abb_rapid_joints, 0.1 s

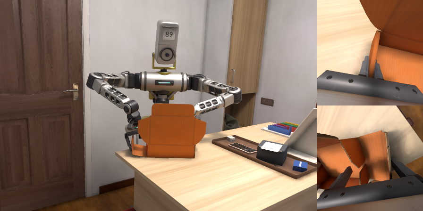R joints 96 39 -115 93 -74 56 -132, 476 -138 31, 1 29 -96, -4 -96 -29, 110. L joints 82 36 -105 110 -141 68 -92, 502 114 22, 59 -2 -81, -3 -100 0, 9. Torso joints 419. Base. Camera 1751 -172 507, -98 8 -20, 8 100 4
T_ROB_R: MoveAbsJ [96.4,39.3,-114.8,92.7,-73.7,56.1,-131.8], vmax, fine, tool0;
T_ROB_R: g_MoveTo 110.0;
T_ROB_L: MoveAbsJ [82.4,36.2,-105.2,110.3,-140.8,68.1,-92.4], vmax, fine, tool0;
T_ROB_L: g_MoveTo 9.0;
Set_torso [419.4];
Set_base [0.0,0.0,0.0];

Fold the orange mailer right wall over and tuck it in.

T_ROB_R: MoveAbsJ [95.2,41.3,-112.3,92.3,-70.7,55.1,-135.4], vmax, fine, tool0;
T_ROB_L: MoveAbsJ [81.4,36.0,-105.8,110.1,-143.8,68.0,-90.8], vmax, fine, tool0;
T_ROB_L: g_MoveTo 0.2;
